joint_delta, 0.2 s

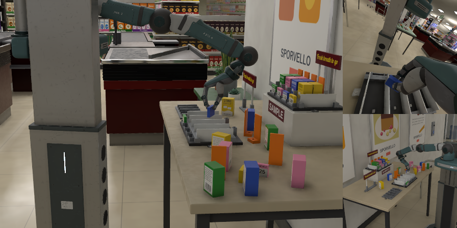R joints 92 92 25 104 -159, 11 -538 973, -21 10 -97, 32 95 3, 8, tips 15 35 124, 21 58 126, 4 58 125. Torso joints 859. Base. Camera -1648 -576 1348, 96 11 -24, 12 -99 1

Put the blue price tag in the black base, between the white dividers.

R500506489506500492t501506498i500497499m500498499 B438497567
